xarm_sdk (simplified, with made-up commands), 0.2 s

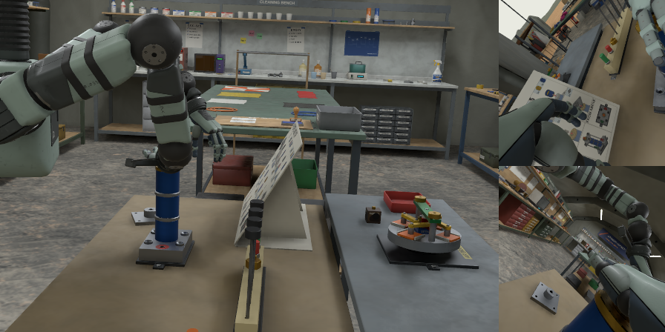R 344 41 171, -14 50 -85, 9 87 49, 25, tips 46 87 62, 22 120 81, 4 128 85, -14 121 82. L 479 169 203, 0 0 -100, -69 73 0, 62, tips 13 -2 105, 20 -76 106, 5 -77 106, -9 -34 55. Base. Camera 264 -1320 502, 21 95 -21, 98 -21 4
right.set_servo_cartesian([344.3, 40.6, 170.6, 150.1, -9.9, 179.4])
right.set_gripper_position(261)
right.move_thumb(46.2, 87.0, 62.5)
right.move_index(22.4, 120.3, 81.2)
right.move_middle(3.7, 128.5, 85.2)
right.move_ring(-14.5, 121.1, 82.3)
left.set_servo_cartesian([479.5, 168.9, 202.7, -179.9, 0.1, -136.5])
left.set_gripper_position(653)
left.move_thumb(12.8, -2.1, 104.7)
left.move_index(20.2, -76.4, 105.6)
left.move_middle(4.9, -76.8, 105.5)
left.move_ring(-8.7, -33.7, 55.1)
base.move(0.0, 0.0, 0.0)

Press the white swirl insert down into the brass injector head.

right.set_servo_cartesian([344.8, 40.3, 165.7, 149.0, -12.2, 179.7])
right.set_gripper_position(260)
right.move_thumb(46.3, 87.0, 62.5)
right.move_index(22.4, 120.4, 81.1)
right.move_ring(-14.4, 121.3, 82.2)
left.set_servo_cartesian([482.9, 168.9, 201.1, -180.1, 0.0, -136.5])
left.set_gripper_position(651)
left.move_thumb(12.9, -2.8, 104.7)
left.move_index(20.2, -76.6, 105.6)
left.move_middle(4.8, -76.1, 105.5)
left.move_ring(-8.7, -33.7, 55.2)
